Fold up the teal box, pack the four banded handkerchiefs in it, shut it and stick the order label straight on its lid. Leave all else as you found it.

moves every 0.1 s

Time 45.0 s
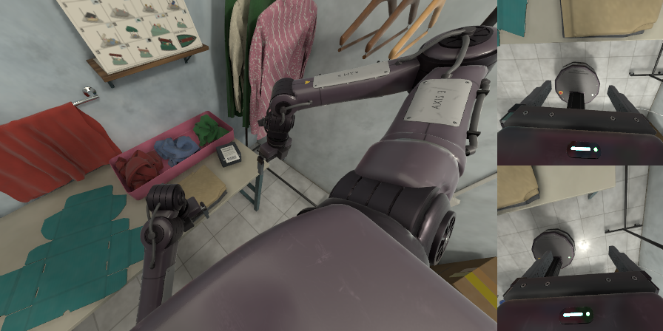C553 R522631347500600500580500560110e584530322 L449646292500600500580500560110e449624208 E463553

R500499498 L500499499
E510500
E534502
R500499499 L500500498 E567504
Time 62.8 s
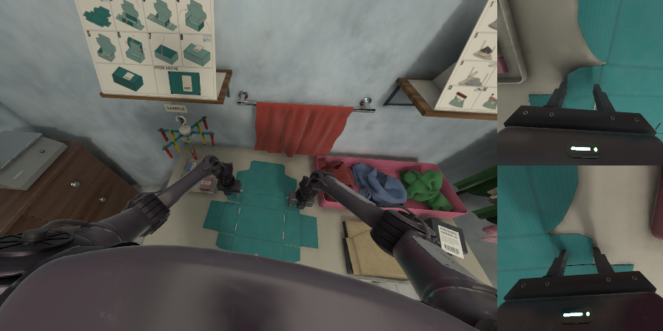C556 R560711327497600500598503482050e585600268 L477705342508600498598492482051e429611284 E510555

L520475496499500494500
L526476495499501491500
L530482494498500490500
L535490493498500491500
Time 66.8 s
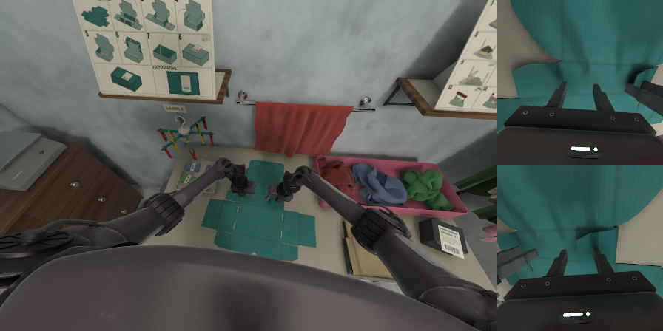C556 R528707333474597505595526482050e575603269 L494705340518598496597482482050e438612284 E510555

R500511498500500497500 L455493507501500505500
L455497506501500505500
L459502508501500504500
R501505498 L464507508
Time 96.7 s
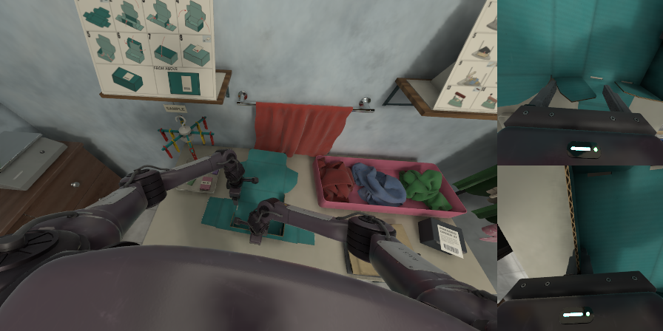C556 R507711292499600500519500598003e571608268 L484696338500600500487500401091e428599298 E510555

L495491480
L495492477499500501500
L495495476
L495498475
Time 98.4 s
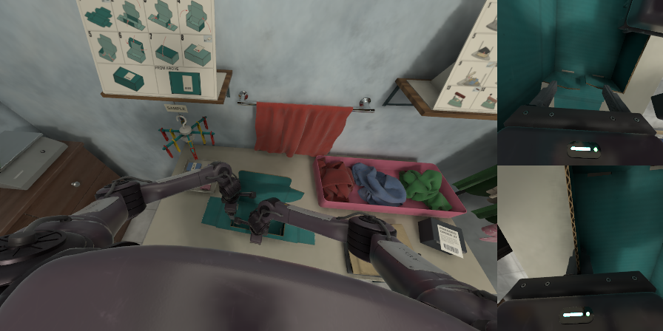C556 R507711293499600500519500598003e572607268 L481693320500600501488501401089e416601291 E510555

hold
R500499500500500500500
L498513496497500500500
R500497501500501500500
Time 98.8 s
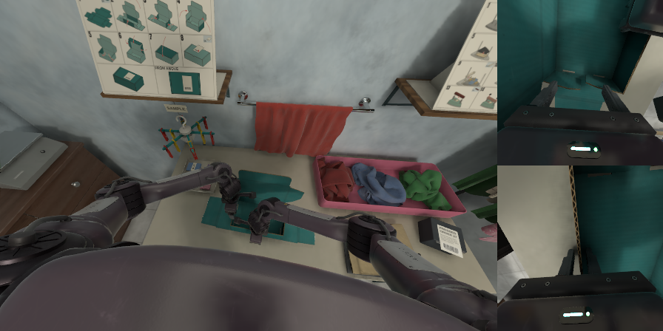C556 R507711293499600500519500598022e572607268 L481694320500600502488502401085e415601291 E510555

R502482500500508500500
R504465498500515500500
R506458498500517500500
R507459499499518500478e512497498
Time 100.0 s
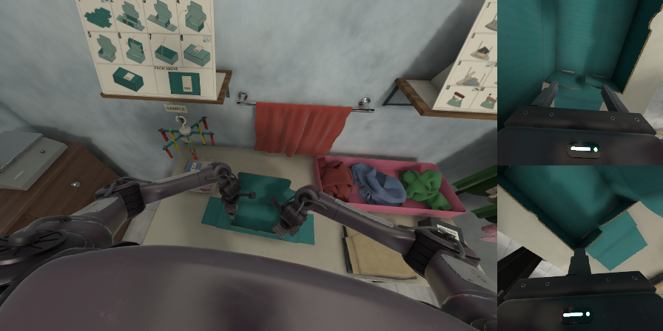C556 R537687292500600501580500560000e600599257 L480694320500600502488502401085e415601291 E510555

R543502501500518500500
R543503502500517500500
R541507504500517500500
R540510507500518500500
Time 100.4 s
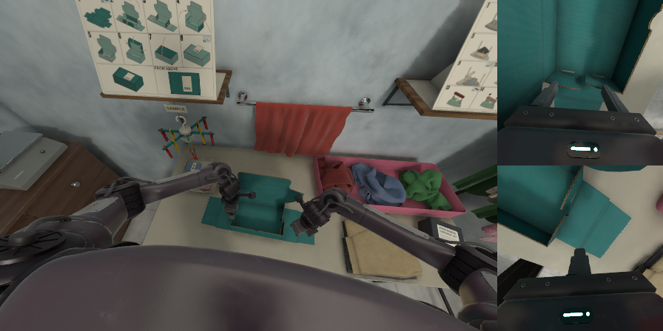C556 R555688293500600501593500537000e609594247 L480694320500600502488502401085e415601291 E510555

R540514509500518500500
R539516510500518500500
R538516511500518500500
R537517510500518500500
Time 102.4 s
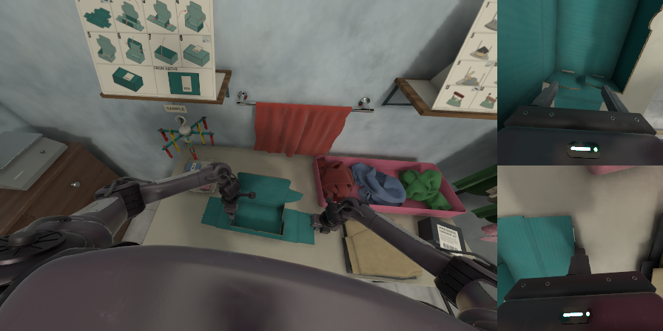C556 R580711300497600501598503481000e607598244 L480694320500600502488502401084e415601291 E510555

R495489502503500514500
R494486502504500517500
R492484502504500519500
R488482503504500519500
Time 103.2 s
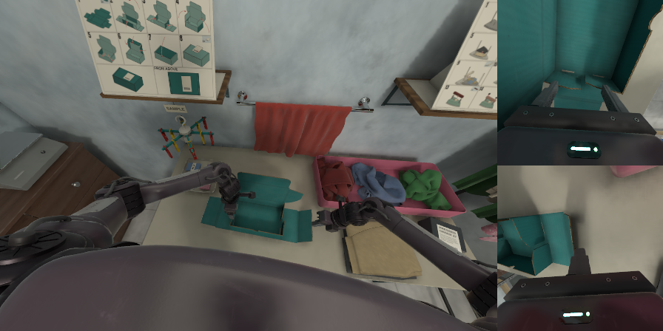C556 R573699302460591509589541482000e613593236 L480694321500600502488502401084e414601291 E510555

R473501506
R476507505500500501500
R482512503500500501510
R484517502500499501509
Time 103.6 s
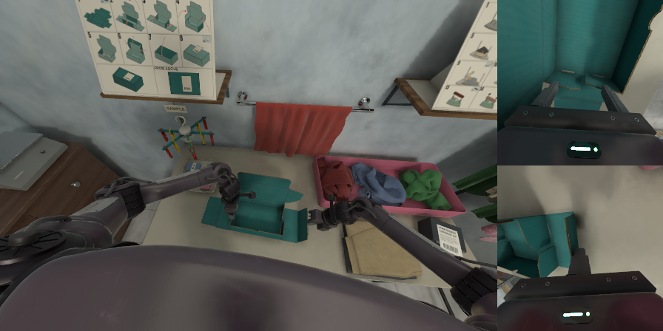C556 R565701304459591509589542482000e610596239 L480694321500600502488502401084e415601291 E510555

R484518502501499501520
R483510502
R489490503500500500524e504496501
R490482502
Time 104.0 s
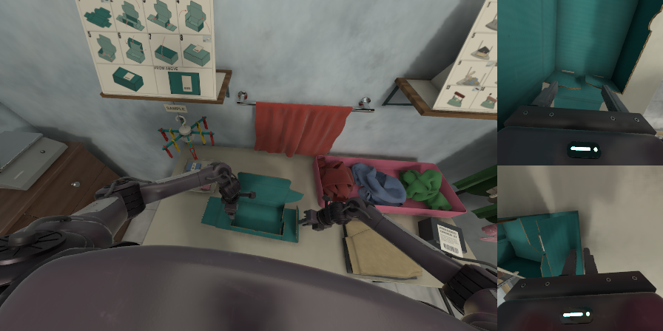C556 R561701304459591508589542483021e609598240 L480693320500600501488501401085e415601291 E510555

R488481503501500500534 L498513498
R486484503503501501500
R485488503505503502518
R484492504508504502500
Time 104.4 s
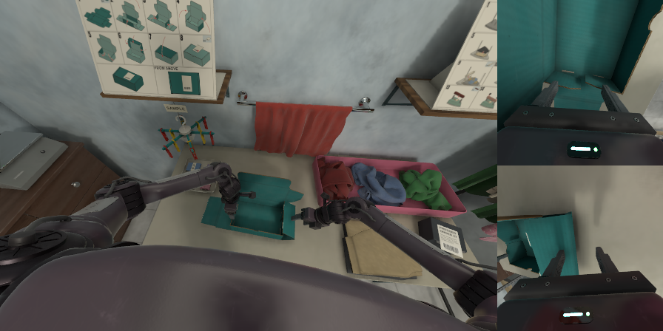C556 R555695305458589515588544483060e611596237 L480694320500600502488502401084e415601291 E510555

R484496504510505502504
R483498504512506502500
R481499503512506502500
R480500503512506500500
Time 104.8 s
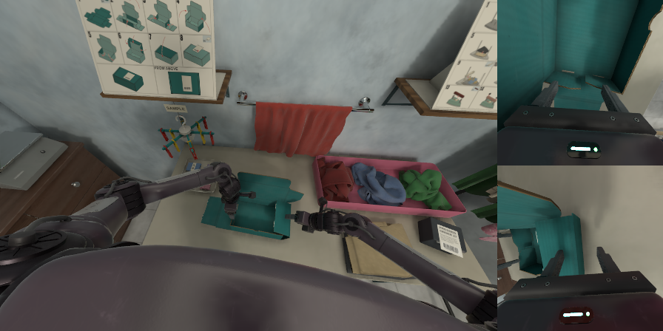C556 R548694307458584535585550483064e612597229 L480694321500600502488502401084e415601292 E510555

R481500503511506499500
R488501502506504499500
R495501501502501499497
hold
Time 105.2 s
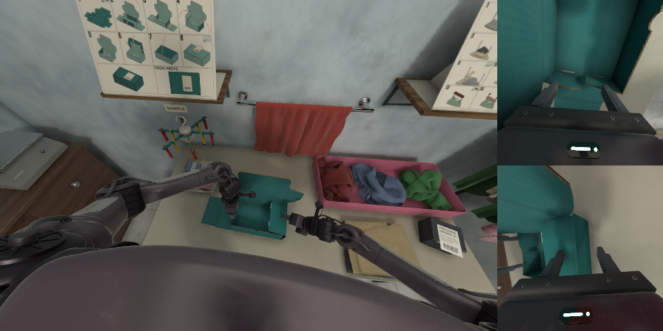C556 R544693308460581544585551484064e610599226 L481694321500600502488502401085e415601292 E510555

R500502500499500499497
hold
hold
hold
hold
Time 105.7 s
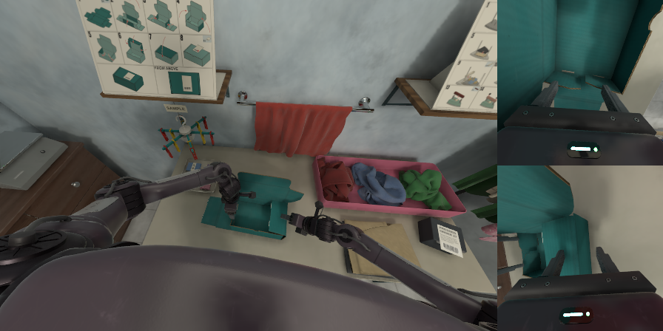C556 R543693308460581543585550483061e610599226 L481694321500600502488502401085e415601292 E510555

R491501502503501498494
R483501504506503496485
R481501503505503491500
R485502503502503487500
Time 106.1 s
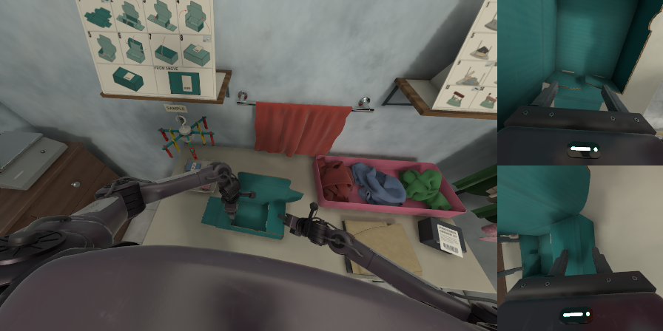C556 R538693309467580550587546484046e607602225 L480694321500600502488502401085e415601292 E510555

R489505502499501484500
R495510501497500482497
R498516501496500481500e483513516
R499522501496500481494e480514520
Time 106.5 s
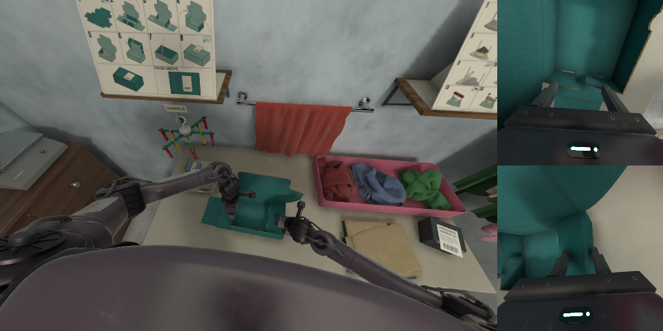C556 R536696309489587548596522481044e601608229 L481694321500600501488501401085e415601292 E510555

R500525501496500482500
R499526500496499485490
R500522500497499491491
R498517501499499498490
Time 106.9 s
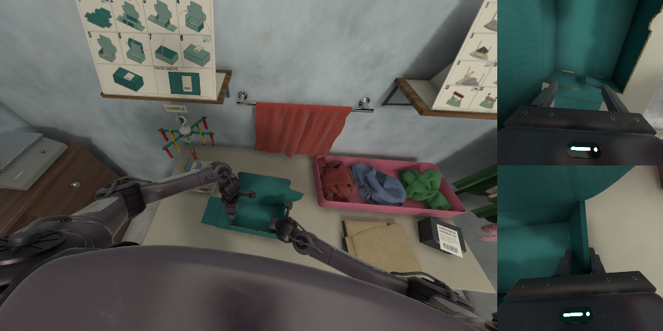C556 R537705309509589544598499481031e593612236 L480694321500600501488501401085e415601292 E510555

R500509501500500501489
R502503500500500501481
R503499500
R502497500
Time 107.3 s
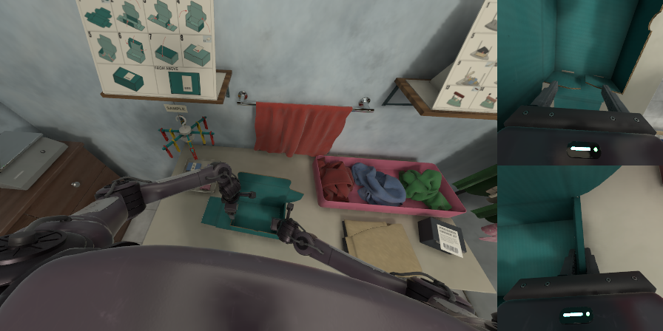C556 R539707308509590544598500481014e594612235 L480694321500600501488501401085e415601292 E510555

R499496501
R499496501
R500497501
hold
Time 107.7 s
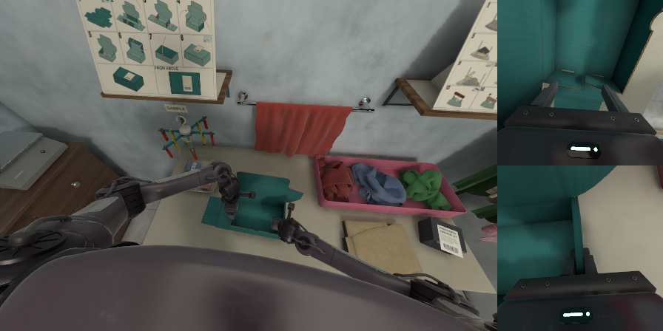C556 R539705308509590544598500481013e595611234 L480694320500600501488501401085e415601291 E510555

hold
R499500501500500500494
hold
hold
hold
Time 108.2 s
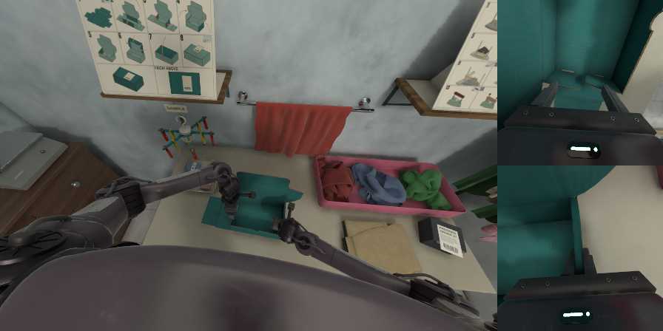C556 R539705308509590544598500481011e595612235 L480694320500600501488501401085e415601291 E510555

R499499501
hold
hold
hold
R499507500
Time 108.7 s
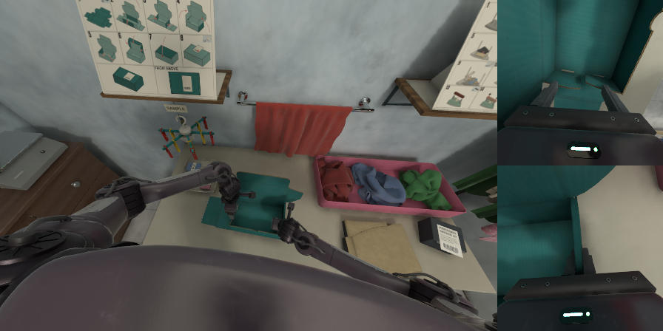C556 R540705308510590543598499481009e595612235 L480694320500600501488501401085e415601291 E510555

R499514500
R499516500
R499518500
R499515499
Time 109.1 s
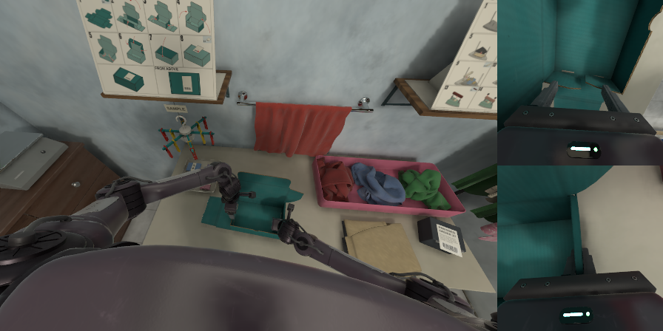C556 R540708309509589544598500481009e593612236 L481694321500600501488501401085e416601292 E510555

R499514499499500500525
hold
hold
hold
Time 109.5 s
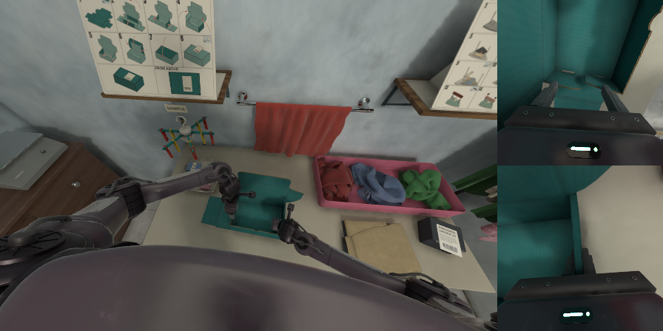C556 R540709309509589544598500481010e593613236 L481694321500600501488501401085e415601292 E510555

hold
hold
hold
R505509502503501491500
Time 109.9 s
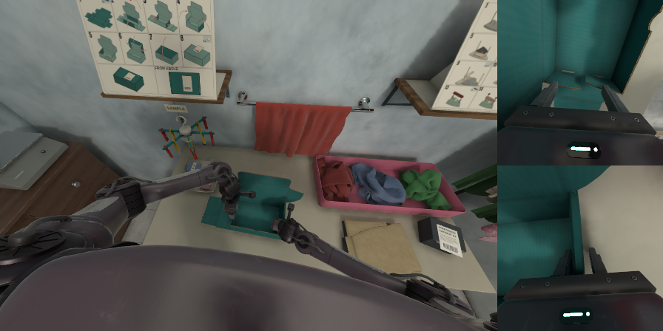C556 R539709309507590542598501481035e593613235 L481694321500600501488501401085e415601292 E510555

R509507502505500484500
R508507502505500487500
R504509501503501493500
hold
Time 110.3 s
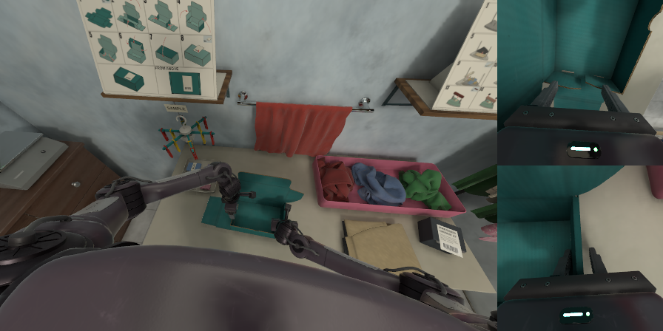C556 R541708309518587545598489482035e592613238 L481694321500600501488501401085e416601292 E510555

hold
R502514500
R502516500
R502516500
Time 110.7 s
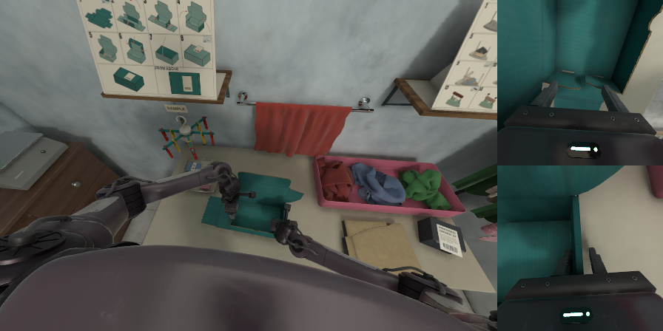C556 R541708309518587545598489482034e592613239 L481694321500600501488501401085e416601292 E510555

hold
hold
R497506499501502505500e502499498
R493497498499502511473
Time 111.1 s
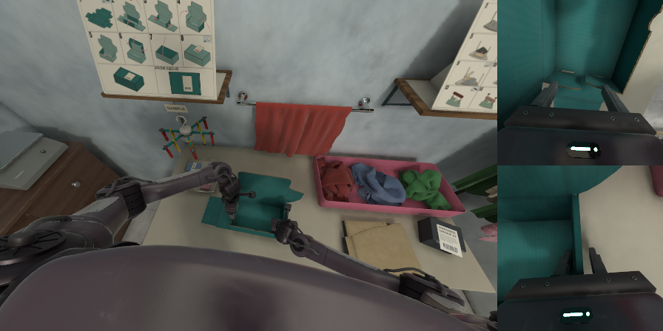C556 R541708309514589544598493482034e593613237 L481694321500600501488501401085e416601292 E510555

R495495499500502508500
hold
hold
hold
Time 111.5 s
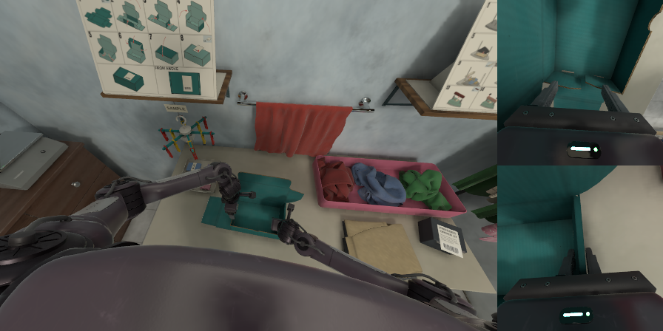C556 R539707308509589544598500480015e594612235 L481694320501600501488501401085e415601291 E510555

hold
R498501501
R498506501
R498512501500500500497
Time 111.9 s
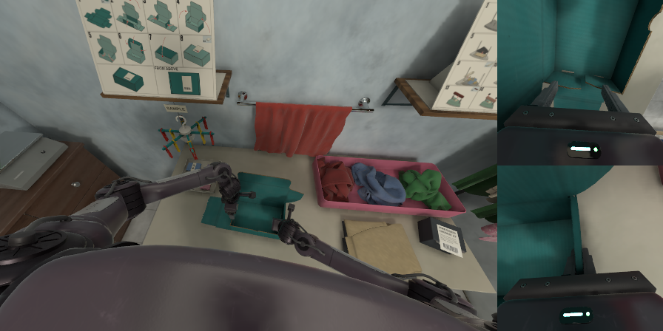C556 R539707308509589544598500480010e594612235 L481694321500600501488501401085e415601292 E510555

R498518500499500500504
R498520500
R499519500
hold
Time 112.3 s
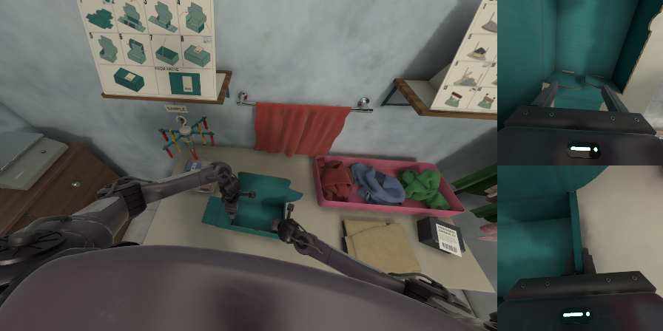C555 R540709309509590543598500480010e593613236 L481694322500600501488501401085e416601293 E510555

hold
R499517501
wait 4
R499517501501500500510
hold
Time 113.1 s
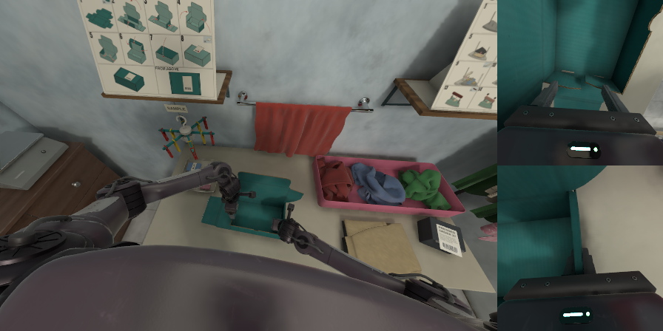C555 R540709309508590542598500480009e593613236 L481694322500600501488501401085e416601293 E510555

hold
hold
hold
R500516502502500498490
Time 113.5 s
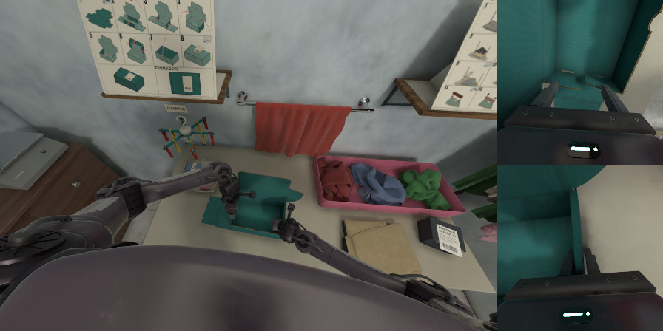C555 R539710309506591542598502481019e593613235 L481694321500600501488501401085e416601293 E510555

hold
hold
R501515502
R500515502503501498500
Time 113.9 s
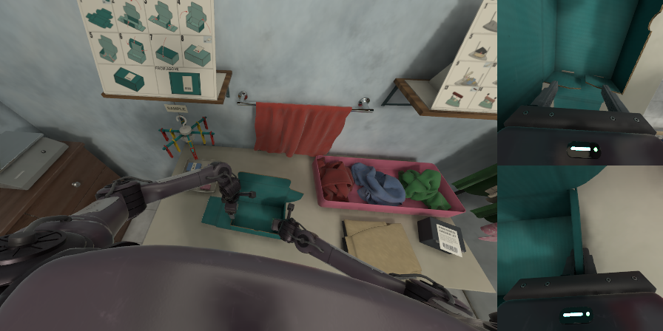C555 R539710308507591541598501481011e593613235 L481694321500600501488501401085e416601293 E510555

hold
hold
R500503502
R500493502503501499503 L498513498497501501505
R499492502 L498512499
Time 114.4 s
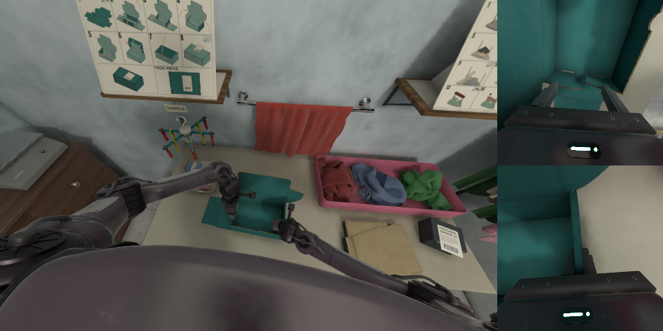C556 R540708307508591541598500480010e593612233 L481694320500600501488501401085e415601291 E510555

R499495502
R499498502502500500503 L499512499498500500500
hold
hold
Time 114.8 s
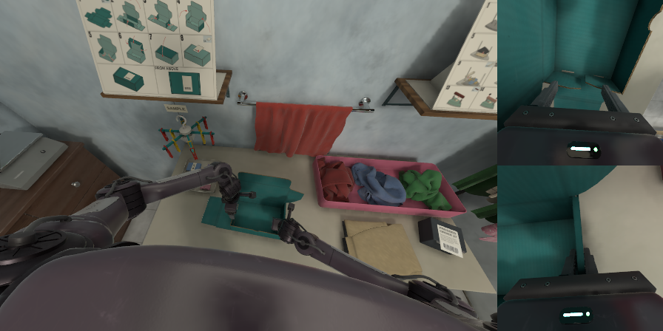C556 R539707308508590543598500480014e594612234 L481694321500600501488501401087e416601292 E510555

hold
hold
R500501500501500499497
R500501500500500499496
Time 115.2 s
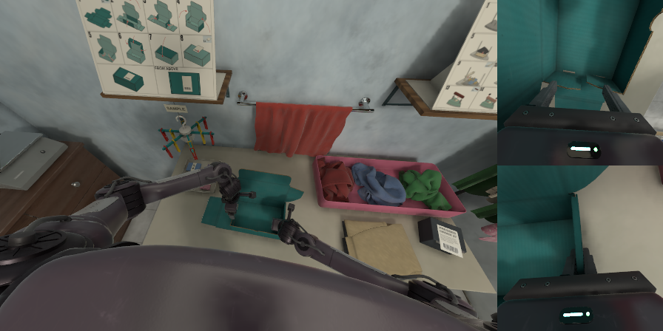C556 R539707308509589544598500480011e594612234 L481694321500600502488502401089e415601291 E510555

hold
R499501500500500500500
hold
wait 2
R499501500500500500503 L498513495
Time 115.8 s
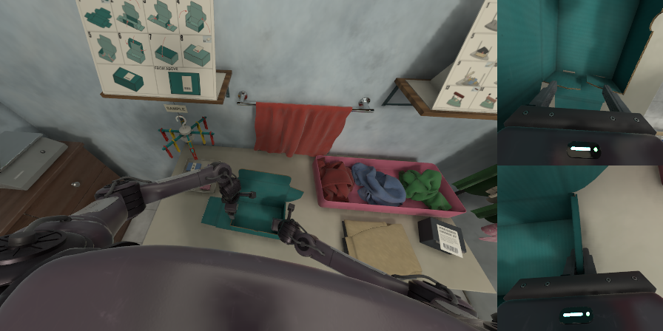C556 R539707308509589544598500481011e594612234 L481694321500600502488502401089e415601291 E510555

hold
R499501500500500500497
R500502501
R501503501
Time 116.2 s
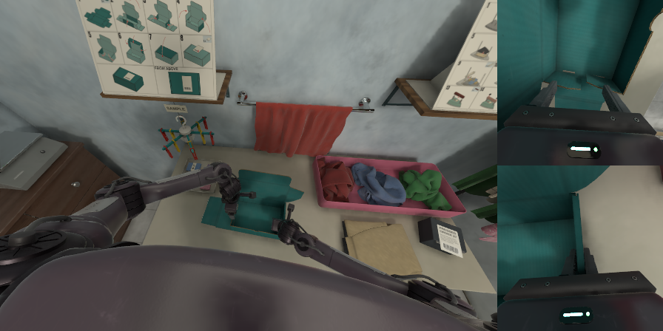C556 R539707308508589544598500481014e594612234 L481694321500600502488502401089e415601291 E510555

hold
R501502500
R498506500
R499511500
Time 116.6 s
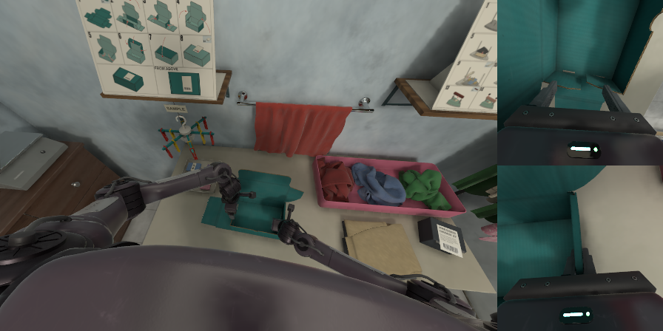C556 R540708308509589544598500480009e593612234 L481694321500600502488502401089e415601291 E510555

R500514500500500498500
R501515501500500496500
R501515501
R501513501501500498500
hold
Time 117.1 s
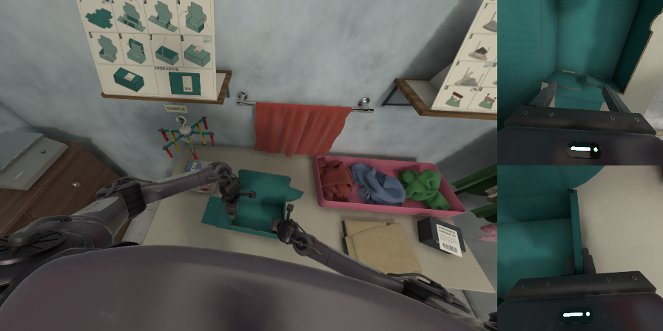C556 R540709309510589544598498481010e592613235 L481694321500600502488502401089e416601292 E510555

hold
R505511501503500492524e493502513
R508510502504500487500e491502519
R507510502504501489500
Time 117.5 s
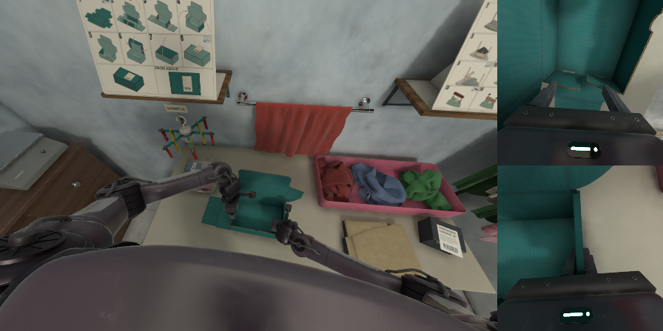C556 R540709308514589544598492483014e592613237 L481694321500600502488502401088e415601292 E510555

hold
L497512496
hold
hold
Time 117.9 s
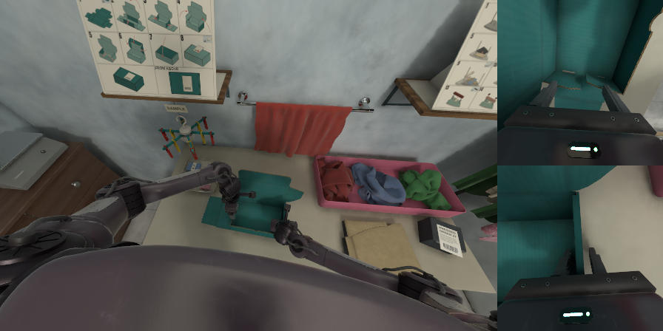C556 R541709309518588545598489482034e592613239 L481694321500600502488502401088e415601292 E510555

R498504500501502505500 L497501495
R494498500499502511473 L494491493497499501460
R496496500500502508500 L481487492498488500460
R498496499502501503500 L466488492499476500460
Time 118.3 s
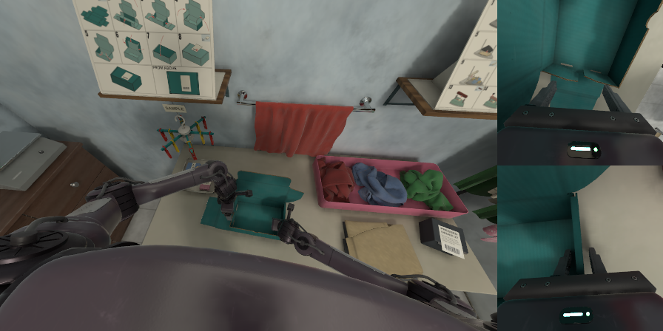C556 R539707306509590543598500480034e593612232 L474690317500600499501499400089e411600288 E510555

L458493491500470500460
L458496494500469500460
L460501501500470500460
L463505508500470500460e481489489
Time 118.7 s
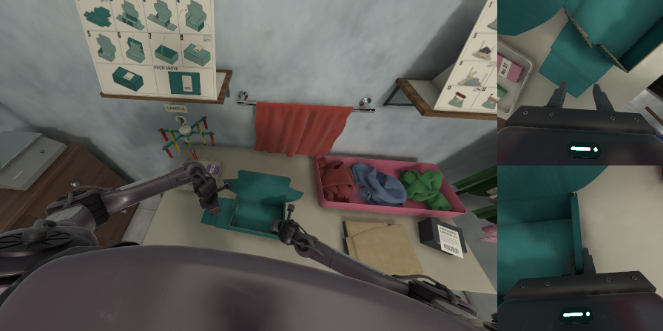C556 R539707307509589544598500481009e594612233 L457689317500600499545499411045e398596281 E510555

L465510514500470500460
R501501500 L466513518500470500462
L467515517500471500500
L470517516500471500500
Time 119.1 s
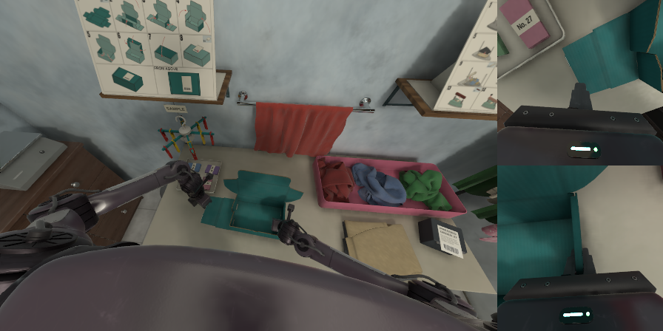C556 R539707307508590544598500481009e594612233 L442695325501600499580499440000e394594277 E510555

R501501499 L479524511500470500500
L488530506500471500500
L495529501500477500500
L500522500501483501500
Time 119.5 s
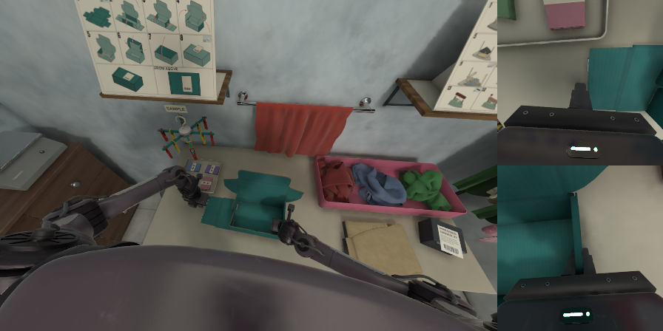C556 R539707307508589544598500481009e594612232 L437707327501600499597498476000e397599275 E510555

L501511499501491501500
L501503499
hold
hold
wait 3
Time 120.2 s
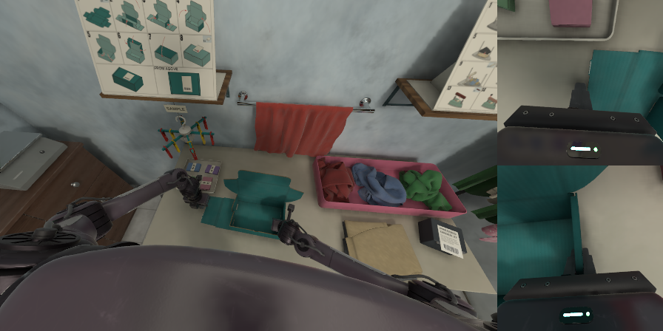C556 R539707307509589544598500481009e594612233 L438709327501600500598499480000e399601275 E510555

L501498499
hold
hold
hold
L501506500
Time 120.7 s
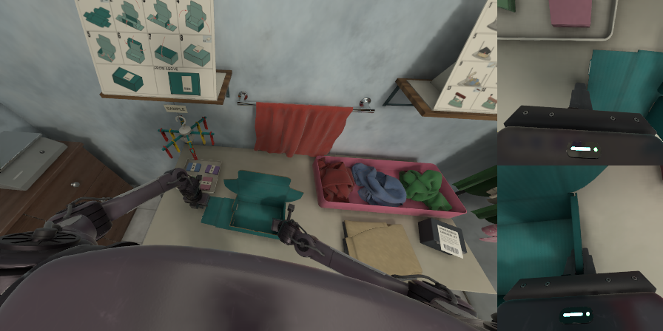C556 R539707307509589544598500481009e594612233 L438709327501600500598499480000e398601275 E510555

L503512500
L506508499
L509501499
L507499498500500498500
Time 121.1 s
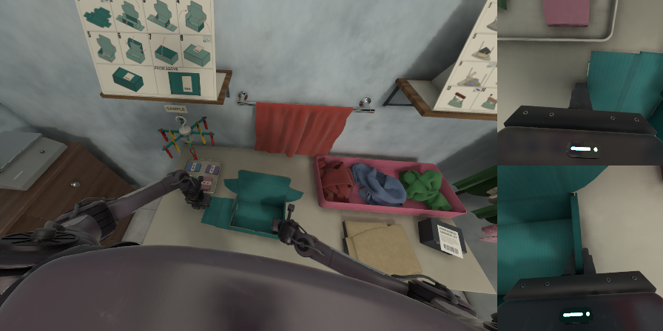C556 R539707307509589544598500481009e594612233 L439712328500600500598500480000e401602276 E510555

L505497499499500495500
L503493499498500490500
L504489498497500485500
L505485498497500483500
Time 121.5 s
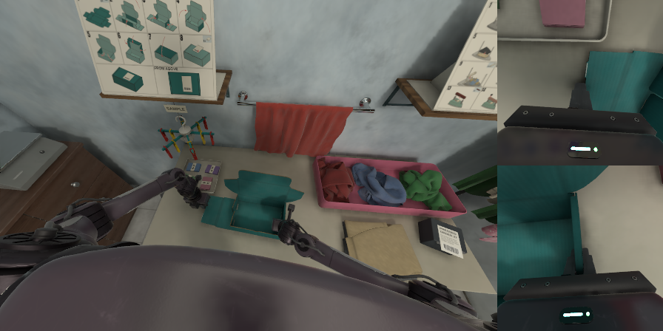C556 R540707307509589544598500480009e594612233 L440709328514599497597486481000e398601275 E510555

L506484498497500482500
L509482497496500481500
L513480497496500483500
L518482496498500489500
